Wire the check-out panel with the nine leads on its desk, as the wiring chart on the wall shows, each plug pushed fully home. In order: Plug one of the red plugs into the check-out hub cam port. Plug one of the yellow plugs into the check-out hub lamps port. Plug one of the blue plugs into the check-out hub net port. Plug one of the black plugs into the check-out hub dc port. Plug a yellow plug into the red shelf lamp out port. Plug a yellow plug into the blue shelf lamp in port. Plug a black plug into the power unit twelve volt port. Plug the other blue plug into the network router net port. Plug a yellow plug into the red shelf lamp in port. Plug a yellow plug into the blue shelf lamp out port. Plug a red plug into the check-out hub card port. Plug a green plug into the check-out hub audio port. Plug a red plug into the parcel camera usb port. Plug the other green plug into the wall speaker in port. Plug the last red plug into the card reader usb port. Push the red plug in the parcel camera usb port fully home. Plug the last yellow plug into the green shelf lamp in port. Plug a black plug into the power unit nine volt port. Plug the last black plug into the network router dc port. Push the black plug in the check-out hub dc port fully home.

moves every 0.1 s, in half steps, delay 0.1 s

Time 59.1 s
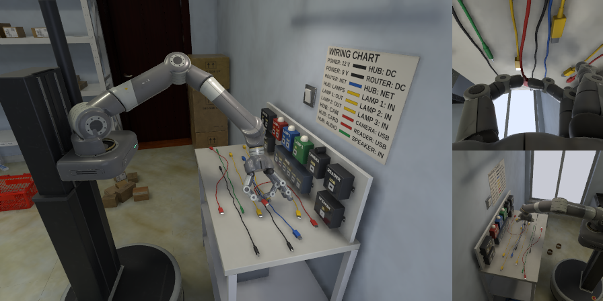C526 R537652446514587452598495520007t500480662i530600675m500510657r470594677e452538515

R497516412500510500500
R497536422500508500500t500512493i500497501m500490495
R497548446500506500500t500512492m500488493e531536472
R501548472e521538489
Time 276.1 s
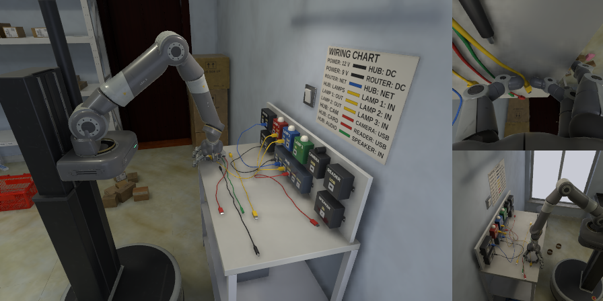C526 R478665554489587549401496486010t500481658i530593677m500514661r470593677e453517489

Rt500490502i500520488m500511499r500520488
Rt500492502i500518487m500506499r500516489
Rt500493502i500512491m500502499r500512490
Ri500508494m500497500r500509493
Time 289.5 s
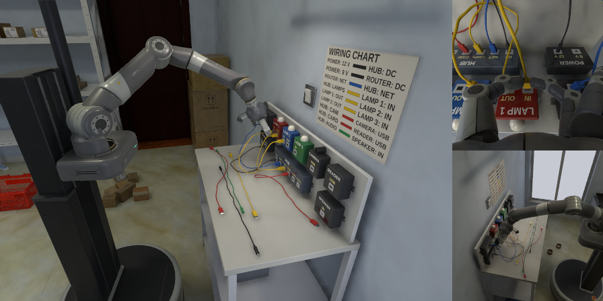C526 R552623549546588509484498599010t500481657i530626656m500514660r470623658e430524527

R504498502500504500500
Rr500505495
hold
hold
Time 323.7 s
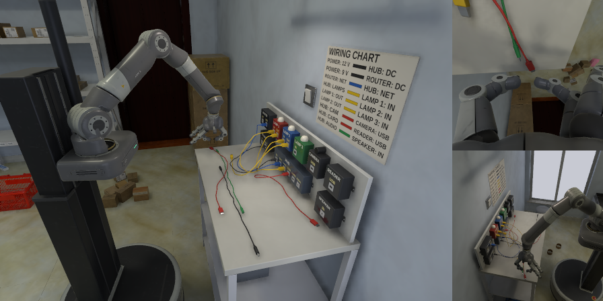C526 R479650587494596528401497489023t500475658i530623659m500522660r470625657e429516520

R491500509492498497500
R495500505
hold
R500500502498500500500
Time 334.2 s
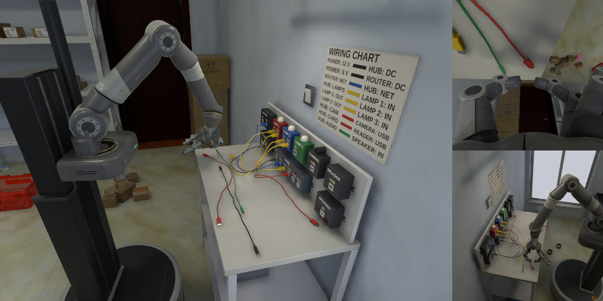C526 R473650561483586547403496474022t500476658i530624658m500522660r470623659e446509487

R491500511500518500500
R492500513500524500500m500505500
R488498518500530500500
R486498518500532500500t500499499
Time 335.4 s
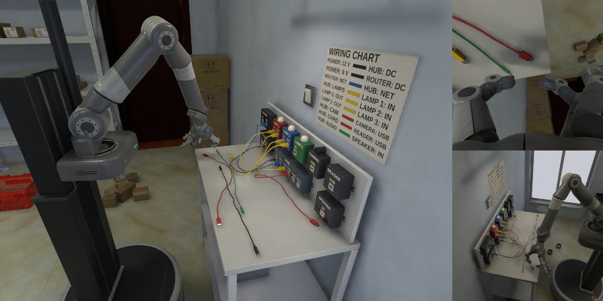C526 R469650568504587550401496515045t500465657i530624658m500533660r470623659e444507485

hold
hold
R500506500496500500500
R500512500492500501500
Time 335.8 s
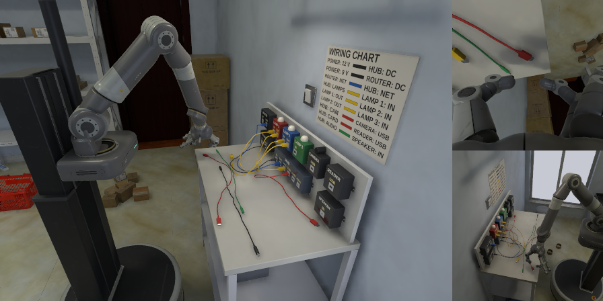C526 R469650568504587550401496514045t500465657i530624658m500533660r470623659e444506486

R500516502486500502500e465496561
R500520500482500500500
R498524500480498500500
R498528502476498501500e448512587
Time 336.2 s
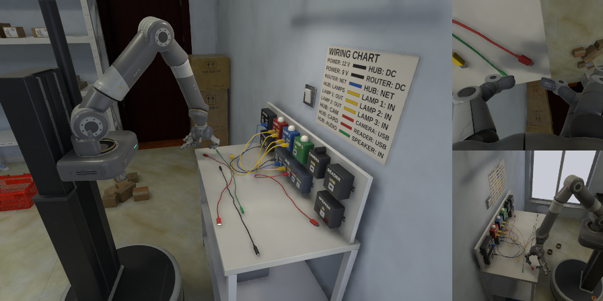C526 R469654568503591542401496515045t500465657i530624658m500533660r470623659e437506498

R500530502474500501500
R500528500478500501500
R498526500484500500500
R500526498490500499500
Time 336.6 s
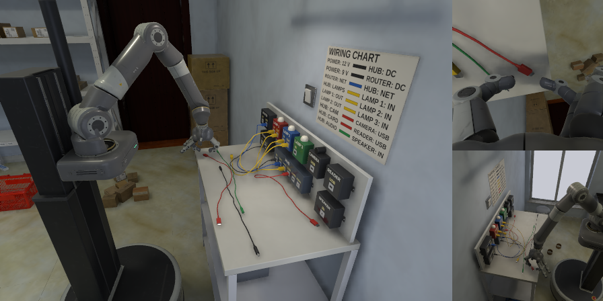C526 R469660568501597526401497514045t500465657i530624658m500533660r470623659e428510515

R500524498494500499500
R500520500
R500514500
R500510500
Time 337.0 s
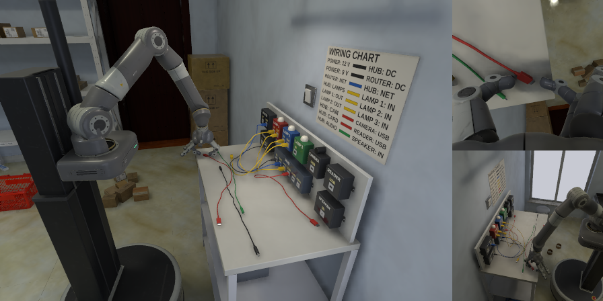C526 R469665567501598521401498514045t500465657i530624658m500533660r470623659e427514520

Rt500500501
hold
Rm500500501
Rt500499502
hold
Rt500506501m500496501r500502498
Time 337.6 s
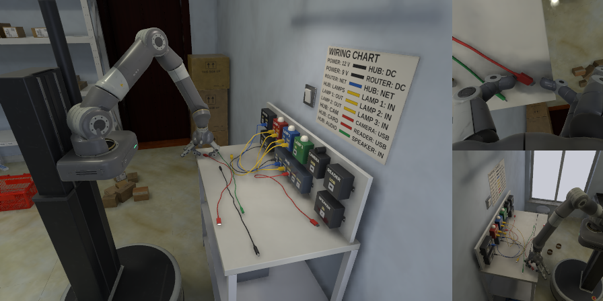C526 R469666568501598521401498514044t500465657i530624658m500533659r470623659e427514521

hold
Rm500495500
Rm500495500
Rt500502500
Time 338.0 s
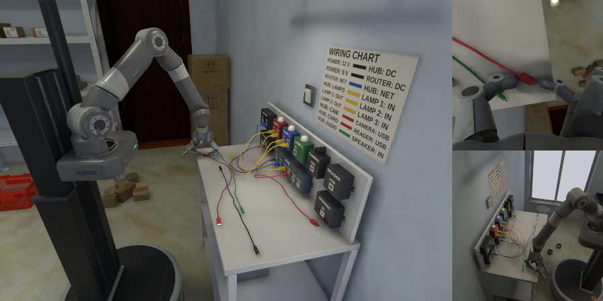C526 R469666568501598521401498514036t500471657i530624658m500529660r470622660e427514521

Rm500496501
Rt500502501m500496501
Rt500503501m500501501
hold
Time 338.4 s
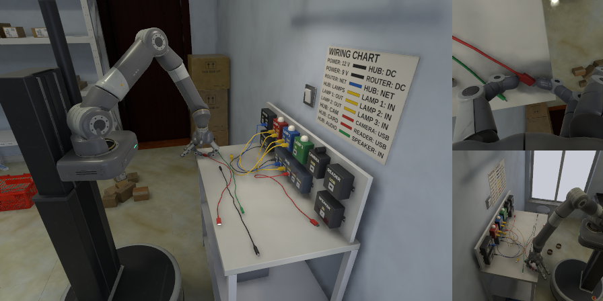C526 R469666568501598521401498514030t500472657i530624658m500525660r470622660e427514521

Rt500503499i500499500m500493497r500501499
Rt500507496i500496503m500483492r500498501
Rt500512494i500493506m500475487r500494505
R498500498i500493505m500478489r500493506
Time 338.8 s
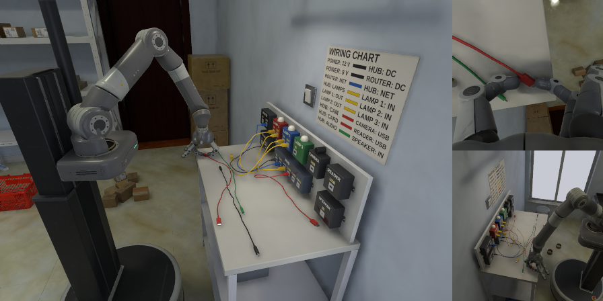C526 R469666568502598521401499514026t500474656i530618663m500523658r470618663e427515521

R498492498t500513494i500494504m500478489r500494504
R500480500t500513494i500495504m500479490r500495504
R500470500t500510495i500498502m500486494r500494504
R498462500t500506498m500499503r500492505
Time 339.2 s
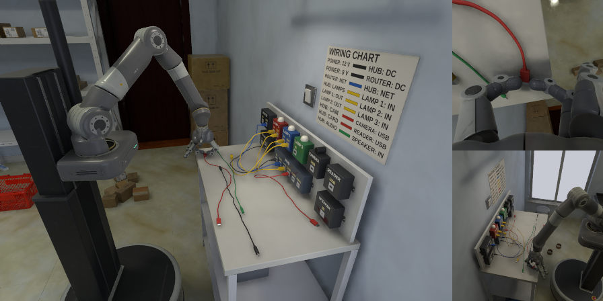C526 R469663568501598521401498514011t500478656i530608671m500512654r470611668e426513520

R500454500t500506498m500500504r500495503
R500452500t500507498m500498502r500497502
R500464500t500506498m500493498r500497501
R500478498t500506499m500491497r500498501
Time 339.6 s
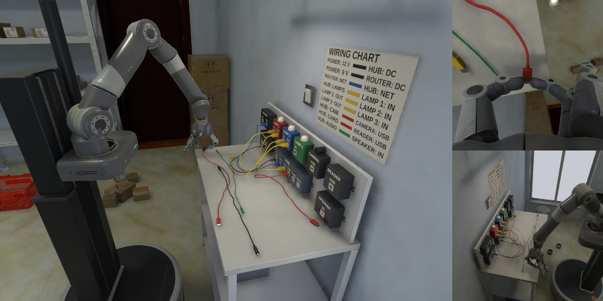C526 R469653568501598521401498514010t500481656i530606671m500515659r470605672e421507517

R500490500m500490496
Rt500506498m500490495r500497501
Rt500507497m500489495
hold
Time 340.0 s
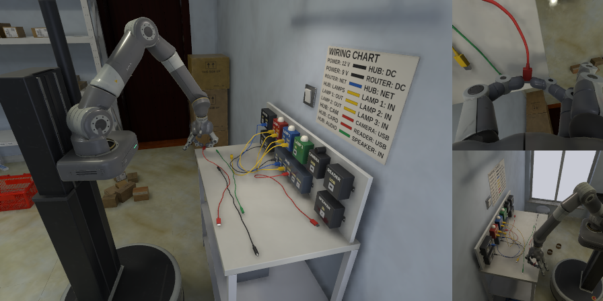C526 R469651567501598521401498514010t500482657i530606671m500515660r470601674e419506517

Rr500496502
R502498500
R508490503500498500500
R519478508
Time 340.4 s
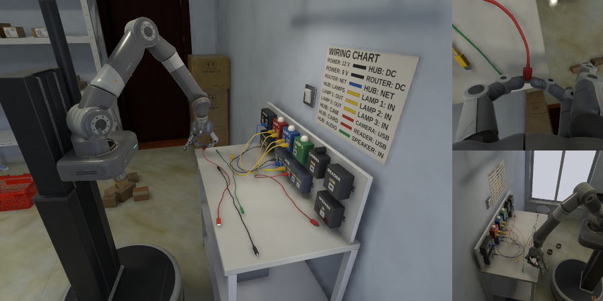C526 R469651568501598521401498514009t500482657i530606672m500515661r470597676e419506517

R536466516500496500500
R555460525500492500500
R575472533500490500500
R587488538500490500500
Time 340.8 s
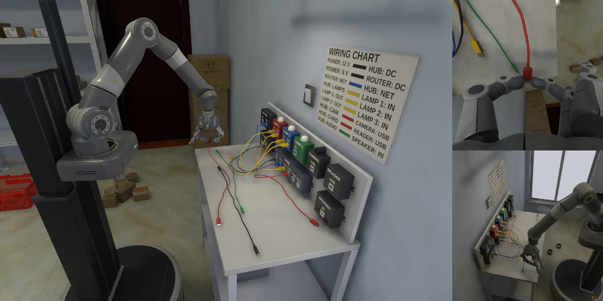C526 R479644572500598521400498509009t500482657i530606672m500515661r470596676e420506517

R589514539500490500500m500488493r500499500
R581538536500490500500t500508496m500486492
R564564528502492500500t500510495m500484490
R547578520502496498500t500511494m500481489e550572516
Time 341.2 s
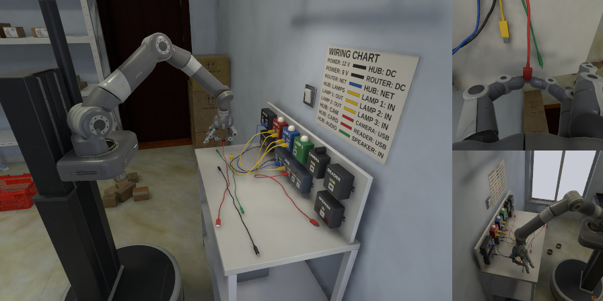C526 R497649580498598520400497501009t500482658i530606672m500515661r470595676e431519522

R526572511502498498500t500513493m500479487
R511558505t500514492m500477485
R502542502t500515491m500476484
R500528500
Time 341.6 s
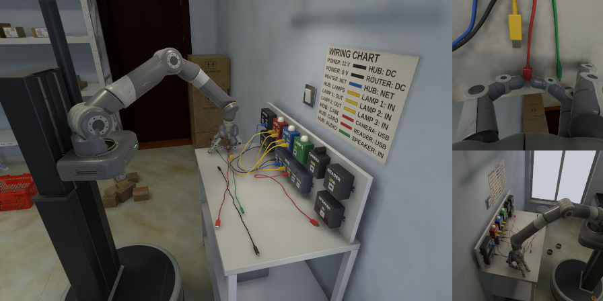C526 R503663582497598520400497500009t500482658i530608670m500514660r470595676e439533525

R496522500
hold
hold
Rt500512493i500501499m500482489
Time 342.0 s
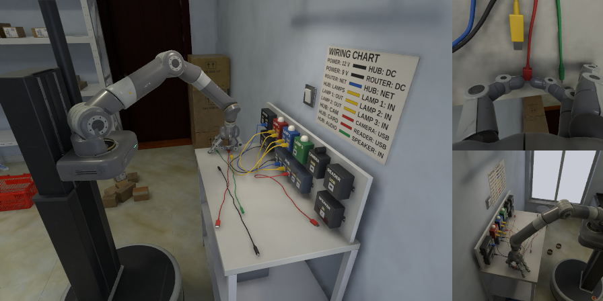C526 R503664582496598520400496500009t500482658i530610669m500514660r470595676e441536525

Rt500504498i500499500m500493497
Rt500499500i500500501m500501500
Rt500497500m500502500
Rt500496500m500504500
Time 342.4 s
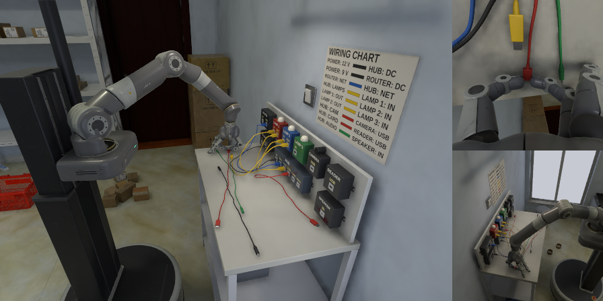C526 R503664582495598520400495500010t500481658i530612668m500514661r470595676e441536525

Rt500495500i500498501m500505500
Rt500495500i500502498m500506500r500515492
Rt500497500i500506495
Rt500499500i500507494r500524485
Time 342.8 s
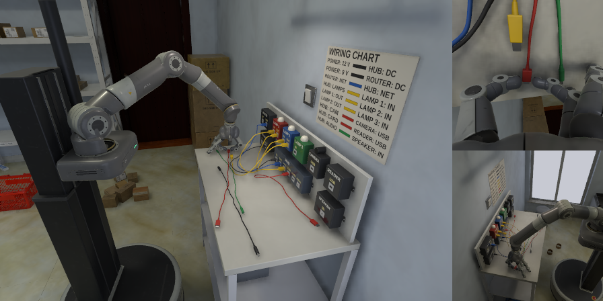C526 R503665582496598520400495500020t500476658i530616664m500520660r470602673e441536525

Ri500508494r500517488
Ri500507494r500513490
R498502498504500498500i500506495
R497502494508500499500i500501499r500504496
